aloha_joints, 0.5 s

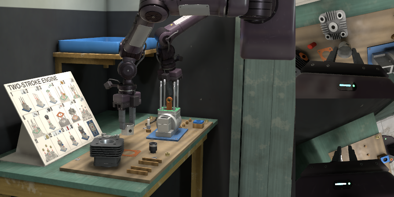R joints 100 40 -134 76 -69 6 -127, 516 -400 134, -9 -28 -96, -95 31 0, 22. L joints 92 14 -126 73 -56 11 -44, 541 103 88, 0 0 -100, -28 -96 0, 46. Torso joints 809. Base. Camera -92 1596 475, 34 -92 -17, -94 -35 0
[1.599, 0.240, -2.201, 1.270, -0.975, 0.193, -0.769, 0.42, 1.749, 0.698, -2.338, 1.328, -1.209, 0.104, -2.208, 0.20, 0.809, 0.000, 0.000, 0.000]

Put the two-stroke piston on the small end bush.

[1.909, 0.310, -2.164, 1.473, -1.113, 0.362, -0.978, 0.35, 1.750, 0.699, -2.338, 1.329, -1.209, 0.104, -2.209, 0.20, 0.809, 0.000, 0.000, 0.000]
